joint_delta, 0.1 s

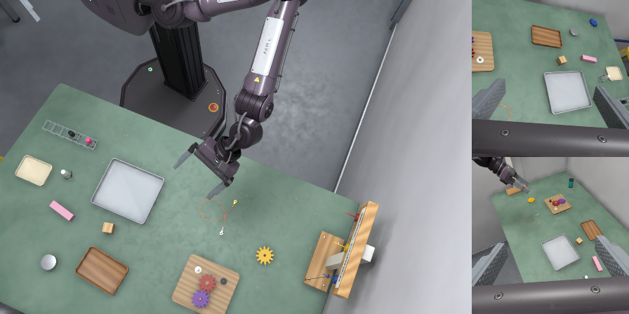R joints 101 51 -45 125 -70 26 -69, 370 -7 1358, 23 79 -56, 97 -25 5, 110. L joints 50 130 -74 119 -13 31 -72, 392 483 1095, 69 -33 -65, -12 -93 35, 110. Torso joints 773. Base. Camera 571 726 2272, -24 -15 -96, -54 84 0

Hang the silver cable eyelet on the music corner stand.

B500500500
